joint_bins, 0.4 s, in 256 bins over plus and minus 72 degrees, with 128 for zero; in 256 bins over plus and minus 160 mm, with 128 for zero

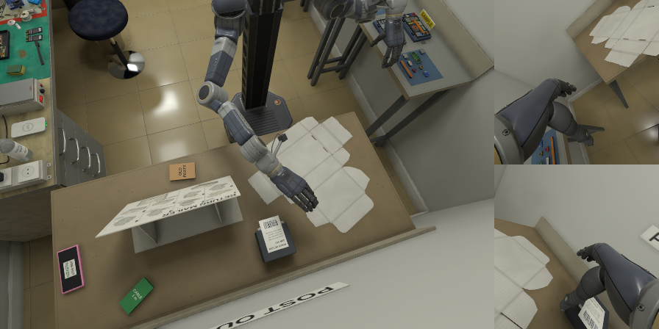R joints 26 75 -53 46 85 -43 -35, 772 -153 165, 41 27 -87, 71 50 49, 96, tips 15 -12 123, 21 106 124, 4 106 125, -13 107 122, -28 104 102. L joints -80 -66 139 126 86 -107 12, 303 379 194, 0 0 -100, -100 0 0, 96, tips 15 12 123, 21 -106 124, 4 -106 125, -13 -107 122, -28 -104 102. Torso joints 529. Base. Camera 899 -409 983, -33 13 -94, 29 96 3

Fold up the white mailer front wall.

129 129 127 126 132 129 125 255 128 128 128 128 128 128 128 128 128 128 128 128 128 128 128 128 128 128 128 128 128 128 255 128 128 128 128 128 128 128 128 128 128 128 128 128 128 128 127 128 128 128
